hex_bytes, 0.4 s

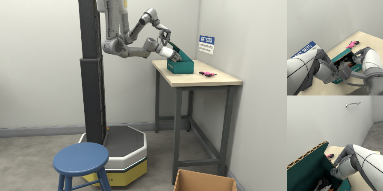R 252 242 1605, 71 57 41, 49 1 -87, 0, tips 17 40 134, 18 59 135, 7 49 68, -11 47 60. L 157 142 1697, 0 100 0, -99 0 -16, 0, tips 17 -42 134, 18 -55 135, 7 -47 76, -11 -43 68. Base. Camera 1129, 0 30 95, 100 0 0

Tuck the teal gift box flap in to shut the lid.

80D81169282A7E67DDF7B7F47B47FE7F98478018007F98148007F3813800800800800800800FF08008008008008008008007FF7EE8007F07E4800800800
